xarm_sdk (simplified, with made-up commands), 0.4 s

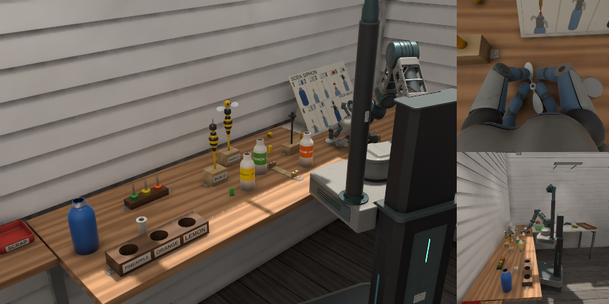R 551 -194 26, 68 19 -71, -29 -82 -50, 24, tips 0 -21 157, 22 0 157, 0 22 157, -22 0 157. Base. Camera -1090 977 859, 85 -34 -41, -38 -92 -3
arm.set_servo_cartesian([550.8, -194.1, 26.0, -144.8, -30.1, -39.1])
arm.set_gripper_position(128)
arm.move_thumb(0.0, -21.2, 156.7)
arm.move_index(21.8, 0.0, 156.5)
arm.move_middle(0.0, 21.8, 156.6)
arm.move_ring(-21.9, 0.0, 156.6)
base.move(0.0, 0.0, 0.0)

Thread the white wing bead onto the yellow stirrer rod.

arm.set_servo_cartesian([550.5, -194.3, 42.2, -144.9, -30.0, -39.0])
arm.set_gripper_position(119)
arm.move_thumb(0.0, -21.0, 158.3)
arm.move_index(21.3, 0.0, 157.1)
arm.move_middle(0.0, 20.0, 158.3)
arm.move_ring(-20.9, 0.0, 157.3)
base.move(0.2, 0.0, 0.0)
